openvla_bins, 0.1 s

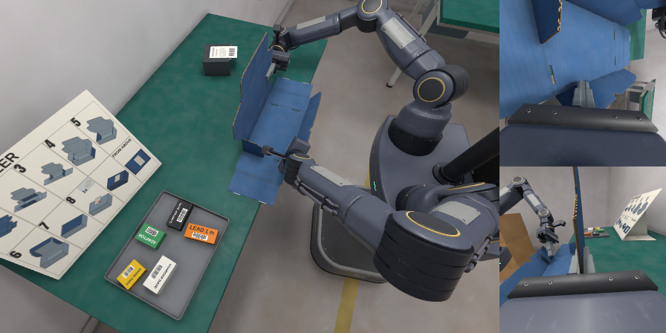R 57 -318 847, -34 82 -47, -94 -28 18, 3. L 138 -57 811, 7 -30 95, 44 -85 -30, 0. Base. Camera 711, -1 -50 -87

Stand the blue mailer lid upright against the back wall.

128 128 128 128 128 128 0 114 133 126 125 137 123 1 128 128 128
